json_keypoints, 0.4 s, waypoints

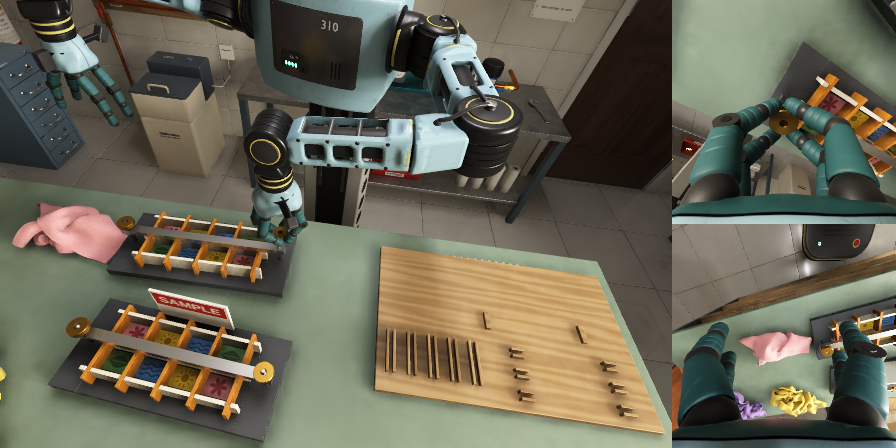R 383 -362 1096, 0 0 -100, 0 100 0, 112, tips 19 -66 131, 19 66 131, -19 66 131, -19 -66 131. L 421 69 966, -1 1 -100, 71 -70 -2, 1, tips 19 8 130, 19 -10 130, -19 -11 130, -19 10 130. Base. Camera 802 300 1500, -63 -20 -75, -37 92 7
{"right": {"points": [383.4, -362.1, 1215.6, 383.1, -427.9, 1095.6, 383.2, -296.2, 1095.7], "thumb": [18.6, -65.9, 131.1], "index": [18.6, 65.8, 131.2], "middle": [-18.6, 65.8, 131.2], "ring": [-18.6, -65.8, 131.2]}, "left": {"points": [422.3, 67.6, 1086.0, 428.6, 61.5, 965.8, 413.3, 76.5, 966.2], "thumb": [19.1, 7.9, 130.0], "index": [18.6, -9.7, 129.9], "middle": [-18.6, -10.5, 130.1], "ring": [-18.6, 10.0, 130.0]}, "base": [0.0, 0.0, 0.000]}

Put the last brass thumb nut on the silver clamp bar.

{"right": {"points": [383.2, -361.3, 1215.9, 382.9, -427.1, 1095.9, 383.0, -295.4, 1096.0], "thumb": [18.6, -65.8, 131.2], "index": [18.6, 65.7, 131.2], "middle": [-18.6, 65.7, 131.2], "ring": [-18.6, -65.7, 131.2]}, "left": {"points": [423.2, 64.6, 1082.6, 429.7, 58.1, 962.5, 415.4, 72.1, 962.6], "thumb": [18.6, 1.5, 127.3], "index": [18.6, 0.8, 124.9], "middle": [-18.6, 0.3, 125.1], "ring": [-18.6, -0.8, 125.1]}, "base": [0.0, -0.1, 0.000]}
